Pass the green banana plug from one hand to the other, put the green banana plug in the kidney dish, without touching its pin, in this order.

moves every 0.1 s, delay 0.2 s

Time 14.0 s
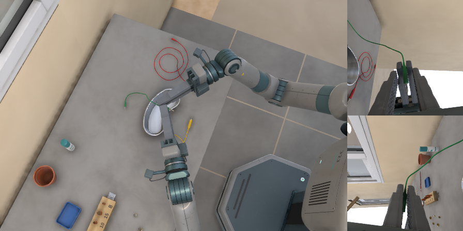C572 R489766345415511449516598493008e607817376 L494765343482510598483402507030e529809212

L505496477500500500510
L506493464e502496466
R500500501501499500500 L506490454500500500510e502492455
R499502503504497501500 L504488448e501487449
R499504506509495502500 L501485450500500500510e500484450
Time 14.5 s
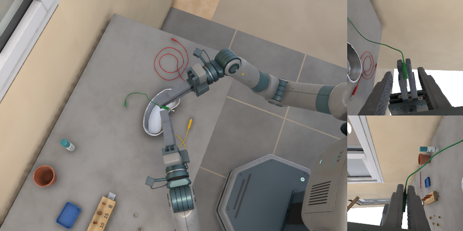C572 R489766346415511448516598494008e607817376 L495764333482510598484402507060e529808203

R499506507514492503500 L498484457e498482456
R499508508517489503500 L497485466500500500510e497483465
R499510507519487503500 L496487476
R499511507520487504500 L497490485
R500512506521487504500
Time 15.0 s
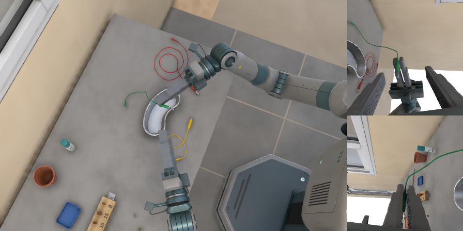C572 R488769348421518442513598513008e606812385 L494758317481510598483402507080e529802186

R501513506521487504500 L500496496
R501513505521487504500
R501513505521487504500
R501514504521487504500
R501514504521487504500
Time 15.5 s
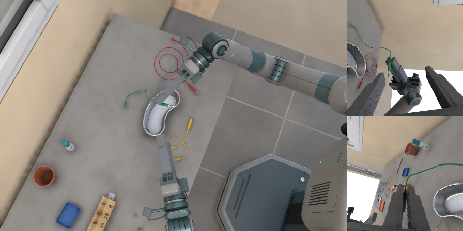C572 R487774350431532435503591542008e603803395 L493757315481510598484402507080e528800184

R502515504521487504500
R502514504521487504500
R502514504521487504500
R502514504521487504500
R502515504521487504500
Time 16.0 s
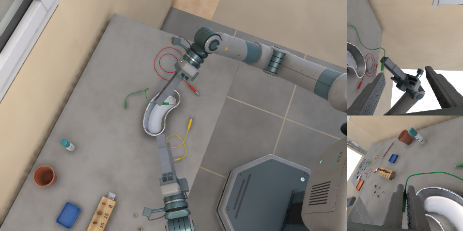C572 R487780352440547435488575565008e599796400 L493757315481510598484402507080e528800184

R502515504521487504500
R502515503521487504500
R501514503521487504500
R502515503521487504500
R502514504521487504500
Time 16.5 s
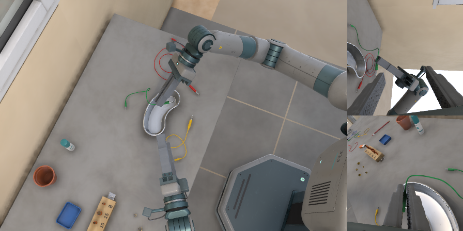C572 R488787353448562441472553580008e595789404 L493757315481510598484402507080e528800184

R502515504521487503500
R502514504521487504500
R502514504521487504500e488489500
R501513504521487504500
R501514504521487504500
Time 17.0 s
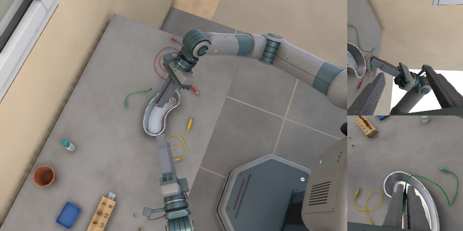C572 R488793355454575452454527585008e591783406 L493757315481510598484402507080e528800184

R501513503520488504500
R502513503517489503500
R502512502513492502500
R501511502
R501509500
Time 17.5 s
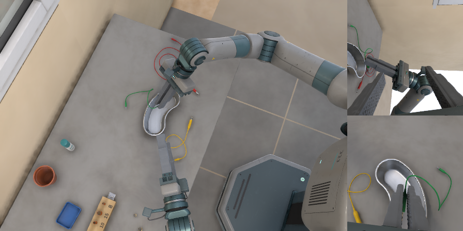C572 R488799356457583465440503580008e588780406 L493757315481510598484402507080e528800184

R501506500
hold
hold
hold
hold
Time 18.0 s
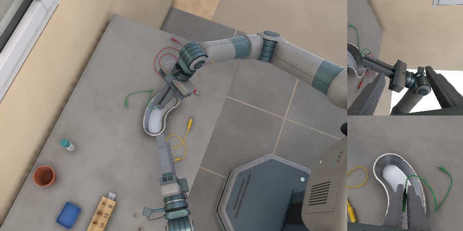C572 R488801356458584467439501579008e588781406 L493757315481510598484402507080e528800184

hold
R499503498500500501500
R497509496
R494518494
R493525493
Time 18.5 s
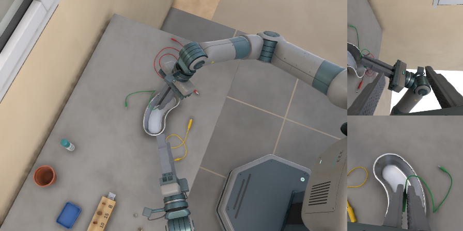C572 R488802356457584467439500579008e588781406 L493757315481510598484402507080e528800184

R493528494
R495527496
R498521497501500501500
R500514499
R501509499
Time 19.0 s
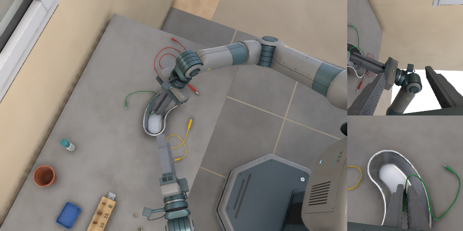C572 R485812354457584467439500579008e589786403 L493757315481510598484402507080e528800184

R501505500500500500500
hold
hold
hold
hold
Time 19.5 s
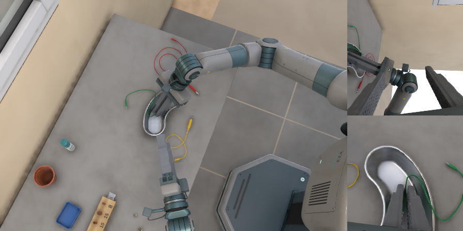C572 R485815354457584467439500579008e590787402 L493757315482510598484402507080e528800184

R501498499500500500510
hold
hold
R501499500
R502496501
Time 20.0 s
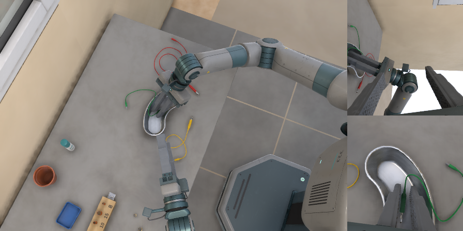C572 R485815354457584467439500579018e589787402 L493757315481510598484402507080e528800184

R503490502
R507479505
R511468507
R515458511
R519449514e501480516
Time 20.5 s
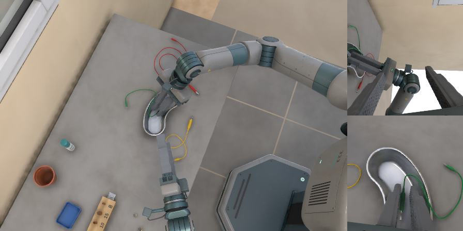C572 R486810355457584467439500579018e590784404 L493757315482510598484402507080e528800184

R522446517500500500520e502478517
R523448517
R522453516500500500523
R520460513
R516468511500500500521
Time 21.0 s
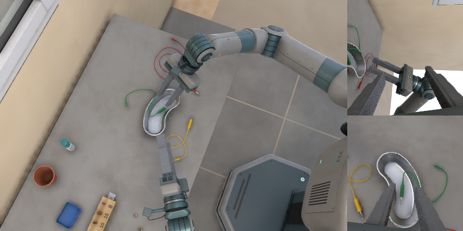C572 R494791361457584468439499580059e591776411 L493757315482510598484402507080e528800184

R512477508
R508485505
R505491503
hold
R502498500
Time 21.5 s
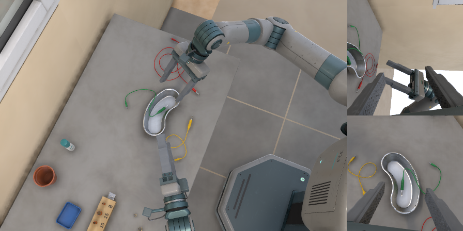C572 R499782364457584468439499580080e593772415 L493757315482510598484402507080e528800184

hold
hold
hold
hold
hold
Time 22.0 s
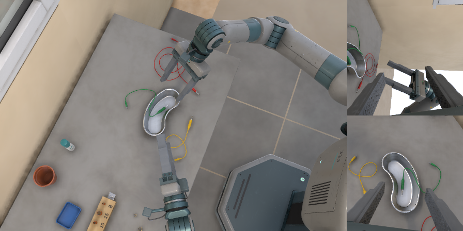C572 R499781364457584468439499580080e593771415 L493757315482510598484402507080e528800184

hold
hold
hold
hold
hold
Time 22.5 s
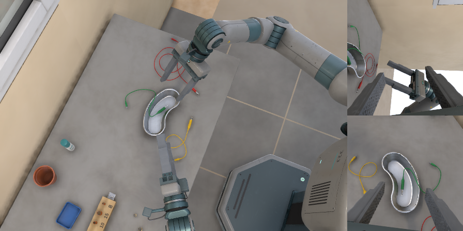C572 R499781364457584468439499580080e593771415 L493757315482510598484402507080e528800184

done
